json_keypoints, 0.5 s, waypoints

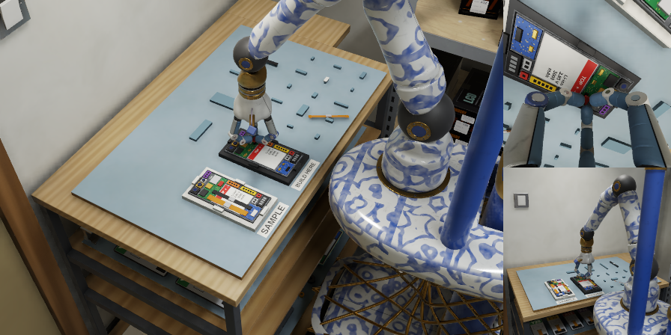R 432 27 40, 0 0 -100, 99 -13 0, 9, tips 0 -13 132, 11 6 133, -11 6 132. Base. Camera -28 999 1120, 29 -61 -74, -91 -40 -3
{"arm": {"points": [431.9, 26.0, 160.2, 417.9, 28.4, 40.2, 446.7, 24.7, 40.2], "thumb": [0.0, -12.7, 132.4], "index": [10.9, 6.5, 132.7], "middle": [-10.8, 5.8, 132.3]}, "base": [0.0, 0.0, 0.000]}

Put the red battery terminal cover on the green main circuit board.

{"arm": {"points": [431.7, 25.2, 154.1, 422.2, 27.0, 34.1, 442.0, 24.5, 34.2], "thumb": [0.0, -12.0, 131.8], "index": [8.9, 5.5, 131.5], "middle": [-8.6, 4.9, 130.7]}}
